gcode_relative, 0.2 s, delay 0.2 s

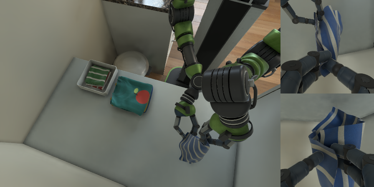R 568 19 143, 80 46 -37, -51 86 -3, 11, tips 0 -14 144, 12 14 146, -12 13 146. L 592 51 332, 25 0 -97, 22 97 6, 0, tips 0 2 144, 12 -2 146, -12 -3 147. Base. Camera 708 -108 831, -32 -20 -93, -43 90 -5

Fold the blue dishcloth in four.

T1 G91 G1 X0.0 Y0.0 Z0.0 A0.0 B0.0 C0.0 S12.4
T1 M100 (thumb) 0.0 1.1 0.5
T2 G91 G1 X0.0 Y0.0 Z0.0 A0.0 B0.0 C0.0 S0.2
